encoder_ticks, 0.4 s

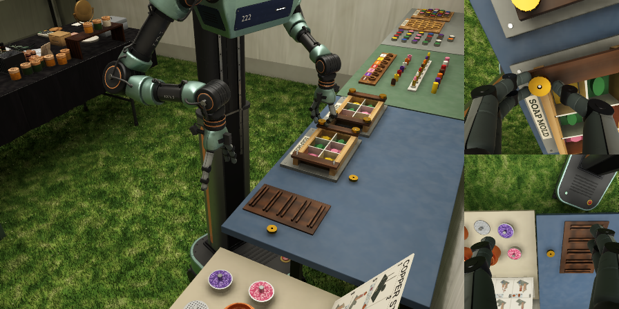R joints -28 33 132 29 -98 -91, 269 -310 192, 0 0 -100, -38 92 0, 126, tips 0 -75 146, 12 74 147, -12 74 147. L joints -51 22 121 14 -69 -166, 133 305 74, -1 0 -100, 100 3 -1, 28, tips 0 23 145, 12 -22 147, -12 -22 147. Torso joints 931. Base. Camera 1067 -865 881, -67 51 -55, 62 78 -4
1728,2421,3545,2378,933,1010,126,0,-75,146,12,74,147,-12,74,147,1465,2293,3426,2211,1265,155,28,0,23,145,12,-22,147,-12,-22,147,931,0,0,2048

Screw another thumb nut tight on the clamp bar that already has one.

1728,2421,3545,2378,933,1010,126,0,-75,146,12,74,147,-12,74,147,1464,2296,3424,2213,1268,158,31,0,24,145,12,-24,147,-12,-24,147,931,0,0,2048
